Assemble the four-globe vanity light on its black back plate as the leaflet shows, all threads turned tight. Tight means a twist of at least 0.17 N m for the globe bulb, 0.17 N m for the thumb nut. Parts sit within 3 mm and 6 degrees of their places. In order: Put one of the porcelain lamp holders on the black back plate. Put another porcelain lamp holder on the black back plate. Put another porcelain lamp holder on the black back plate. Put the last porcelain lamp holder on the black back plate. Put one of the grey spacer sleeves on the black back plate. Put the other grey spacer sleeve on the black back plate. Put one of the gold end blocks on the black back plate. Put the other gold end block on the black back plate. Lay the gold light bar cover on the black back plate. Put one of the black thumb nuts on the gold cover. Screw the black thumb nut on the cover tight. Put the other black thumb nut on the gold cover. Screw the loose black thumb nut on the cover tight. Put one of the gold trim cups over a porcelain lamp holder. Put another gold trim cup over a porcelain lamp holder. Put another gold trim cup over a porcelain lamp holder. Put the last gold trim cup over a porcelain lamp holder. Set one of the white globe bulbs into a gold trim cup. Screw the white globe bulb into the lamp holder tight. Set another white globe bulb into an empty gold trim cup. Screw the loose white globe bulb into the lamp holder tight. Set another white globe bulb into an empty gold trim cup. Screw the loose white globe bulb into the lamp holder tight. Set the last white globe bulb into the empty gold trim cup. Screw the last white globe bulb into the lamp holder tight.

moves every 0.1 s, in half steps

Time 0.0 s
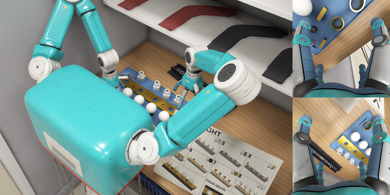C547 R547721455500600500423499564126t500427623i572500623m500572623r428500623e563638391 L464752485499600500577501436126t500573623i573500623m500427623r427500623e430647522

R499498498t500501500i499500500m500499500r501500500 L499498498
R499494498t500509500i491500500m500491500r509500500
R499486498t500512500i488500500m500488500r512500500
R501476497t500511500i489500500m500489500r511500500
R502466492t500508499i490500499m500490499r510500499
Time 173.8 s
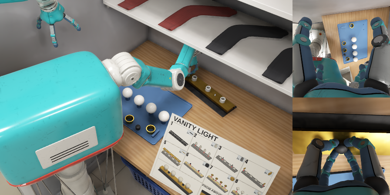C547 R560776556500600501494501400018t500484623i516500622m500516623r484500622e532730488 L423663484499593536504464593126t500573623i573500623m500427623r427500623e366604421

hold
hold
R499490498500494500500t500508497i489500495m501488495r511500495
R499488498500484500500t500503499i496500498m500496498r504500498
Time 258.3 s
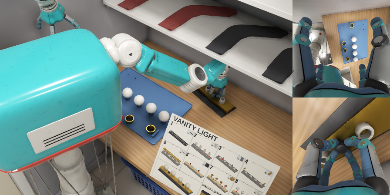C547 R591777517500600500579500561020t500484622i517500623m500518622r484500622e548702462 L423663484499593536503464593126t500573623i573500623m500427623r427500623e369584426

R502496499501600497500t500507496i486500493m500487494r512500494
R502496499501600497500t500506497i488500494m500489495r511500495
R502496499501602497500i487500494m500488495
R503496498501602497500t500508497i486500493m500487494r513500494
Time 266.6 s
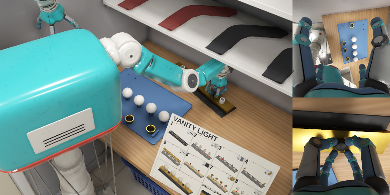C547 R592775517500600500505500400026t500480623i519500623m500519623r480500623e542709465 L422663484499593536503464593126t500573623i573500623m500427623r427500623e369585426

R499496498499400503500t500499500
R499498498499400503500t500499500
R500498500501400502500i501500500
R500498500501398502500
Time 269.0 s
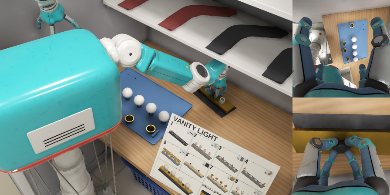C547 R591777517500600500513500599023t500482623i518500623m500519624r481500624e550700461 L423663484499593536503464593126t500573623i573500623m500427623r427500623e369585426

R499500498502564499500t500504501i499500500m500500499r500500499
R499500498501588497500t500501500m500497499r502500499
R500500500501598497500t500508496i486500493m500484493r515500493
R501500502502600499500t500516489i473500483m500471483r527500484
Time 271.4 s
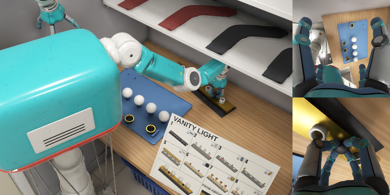C547 R592777518499600500553500415017t500486622i515500622m500516622r485500622e543707465 L423663484499593536503464593126t500573623i573500623m500427623r427500623e369585426

R500494496499528498500
R501494497499518498500e503496494
hold
hold
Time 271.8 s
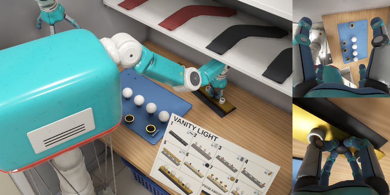C547 R592777517500600499540499409017t500486622i515500622m500516622r485500622e544707465 L423663484499593536503464593126t500573623i573500623m500427623r427500623e369585426

hold
R500494500502512499500
R500494500502526499500
R500494500500530500500
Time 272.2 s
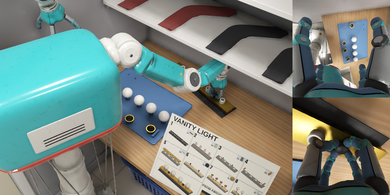C547 R592777517500600500532500405017t500486622i515500622m500516623r485500622e543708465 L423663484499593536503464593126t500573623i573500623m500427623r427500623e369585426

R500494500500530500500
R499494498500530500500
R497494499500530500500
R497494499499532498500
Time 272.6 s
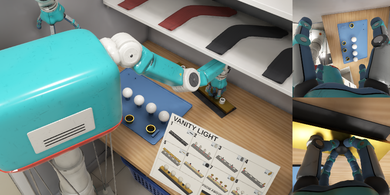C547 R592777517499600500510500401017t500486621i515500622m500516623r485500622e543708465 L423663484499593536503464593126t500573623i573500623m500427623r427500623e369585426

R500494500501532497500
R500494500502530499500
R500494500500528500500
R500494500500520500500
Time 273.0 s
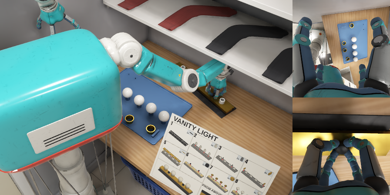C547 R592777517499600500488500401017t500486621i515500622m500516623r485500622e542709466 L423663484499593536503464593126t500573623i573500623m500427623r427500623e369585426

hold
Ri469501478r531501478
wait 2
Ri469501478r531501478
R500492500i469501478r531501478
R500490500i469501478r531501478
Ri469501478r531501478
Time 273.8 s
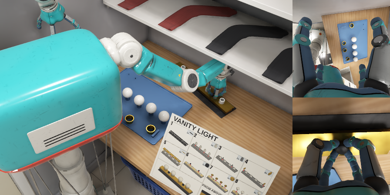C547 R592777517499600500485500401017t500486621i515500622m500516623r485500622e542709466 L423663484499593536503464593126t500573623i573500623m500427623r427500623e369585426

Ri469501477m501468477r531501478
Ri469501477m501468477r531501478
Ri469501478m501468477r531501478
R500490500500506500500i469502478m501468477r531502478
R500490500499514498500i469502478m501468477r531502478
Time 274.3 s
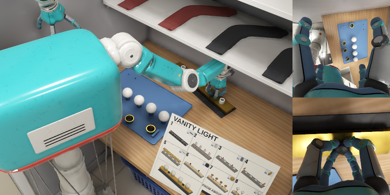C547 R592777517499600500482500402017t500486621i515500622m500516623r485500622e542709466 L423663484499593536503464593126t500573623i573500623m500427623r427500623e369585426

R500490500499520498500i469502478m501468477r531502478
R500490500502524499500i469502477m501468477r531502478
R500490500502520499500i469502477m501468477r531502478
Ri469502477m501468477r531502478
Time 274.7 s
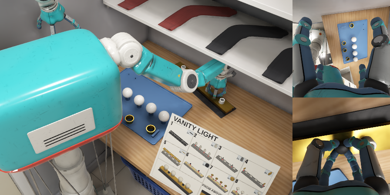C547 R592777517499600500469500405017t500486622i515500622m500516623r485500622e541710466 L423663484499593536503464593126t500573623i573500623m500427623r427500623e369585426

R500490500500504500500i469502477m501468477r531502478
Ri469502477m501468477r531502478
Ri469502477m501468477r531502478
R499496498500500500500i469502477m501468477r531502478
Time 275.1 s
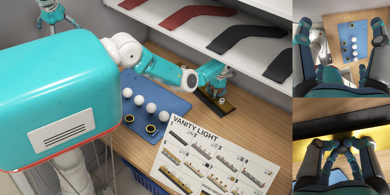C547 R592777517499600500469500405017t500486621i515500622m500516623r485500622e541709467 L423663484499593536503464593126t500573623i573500623m500427623r427500623e369585426

Ri469502477m501468477r531502478
Ri469502477m501467477r531502478
Ri469502477m501468477r531502478
Rt500519488i470502479m501469479r529502480
Rt500510495i484501492m501483492r516501492
Rt500499500i500500501m500500501r501500500
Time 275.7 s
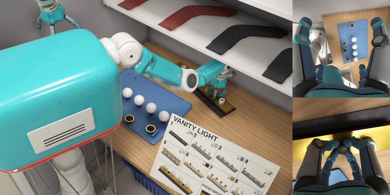C547 R592777517499600500469500405018t500485622i516500623m500517623r485500623e541709467 L423663484499593536503464593126t500573623i573500623m500427623r427500623e369585426

Rt500498500i501500500m500501500r499500500
Rt500498499i502500499m500502499r498500499
Rt500498499i502500499m500502499r498500499
hold
Rt500499500r499500500
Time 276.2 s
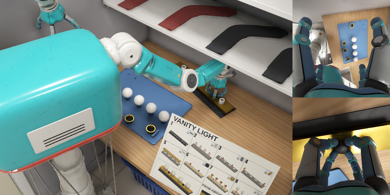C547 R592777517499600500469500405025t500482621i519500623m500520623r481500622e541709467 L423663484499593536503464593126t500573623i573500623m500427623r427500623e369585426

hold
R500490500500502500500i501500500m500501500r498500500
R501474502t500498501i502500500
R502466499m500501500
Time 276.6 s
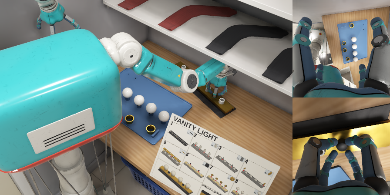C547 R592774517499600500468500405027t500481622i520500623m500521623r480500622e541709466 L423663484499593536503464593126t500573623i573500623m500427623r427500623e369585426

R502466499t500498501r499500501
R500476500t500498501r499500501
hold
hold
hold
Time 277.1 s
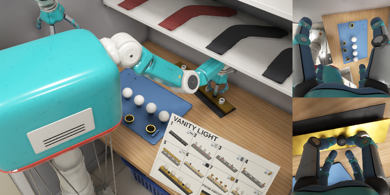C547 R592770517499600500468500405029t500479623i521500623m500521623r479500623e542709464 L423663484499593536503464593126t500573623i573500623m500427623r427500623e369585426

hold
hold
R500500500
R500502500
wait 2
R500496500t500499500i501500500m500501500r499500500
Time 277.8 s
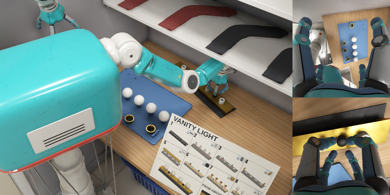C547 R592771517499600500468500405029t500479623i521500623m500521623r479500623e542709465 L423663484499593536503464593126t500573623i573500623m500427623r427500623e369585426

R496484505501496497500t500491500i510500500m500510500r491500500
R487474510501490497500t500488500i512500501m500512500r488500500
R475468516500482500500
R467468523500474500500i506500500
